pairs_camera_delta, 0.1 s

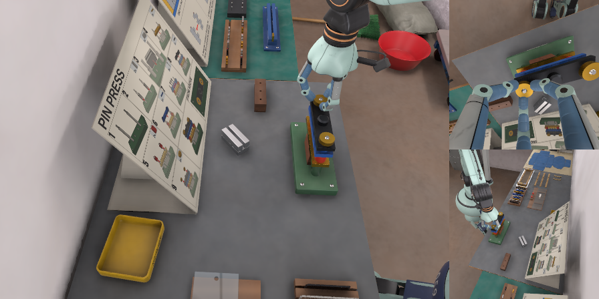R 209 -111 790, -1 63 78, -78 48 -40, 23, tips 0 -19 146, 17 11 145, -18 9 146. Base. Camera 689, 0 -63 -78

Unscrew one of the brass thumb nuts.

position x=+1 y=+0 z=-1 rotation rx=+0.5 ry=-17.1 rz=-20.9 grip=-14 thumb thumb_x=+0 thumb_y=+16 thumb_z=-8 index index_x=-16 index_y=-12 index_z=-10 middle middle_x=+20 middle_y=-10 middle_z=-12
